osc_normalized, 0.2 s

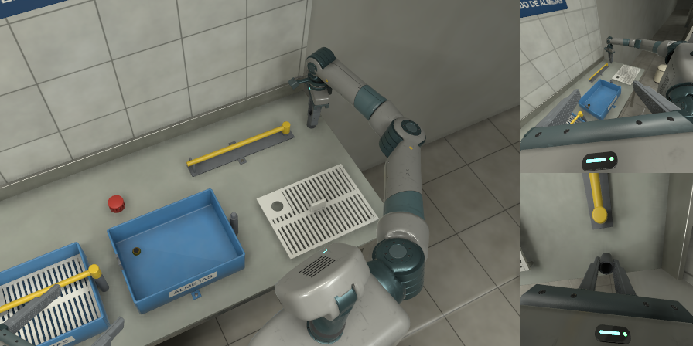R 691 -545 42, 0 -1 -100, 90 -44 0, 30. L 318 346 508, 40 -80 -44, -89 -46 4, 128. Base. Camera -115 301 1454, 43 -34 -84, -59 -81 2

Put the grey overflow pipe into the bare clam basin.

[-0.001, 0.007, 0.062, 0.000, 0.004, 0.028, 1.00, 0.000, 0.000, 0.000, 0.000, 0.000, 0.000, -1.00, 0.000, 0.000, 0.000]
